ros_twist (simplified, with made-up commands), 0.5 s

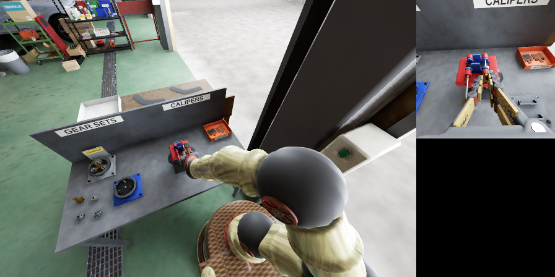R 516 146 219, 76 5 -65, 7 -100 0, 12. Camera 47 169 931, 58 -20 -79, -32 -95 0

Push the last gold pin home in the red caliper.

twist: {linear: {x: -0.001, y: -0.001, z: 0.000}, angular: {x: -0.01, y: 0.01, z: 0.00}}
gripper: {position: 0.026}
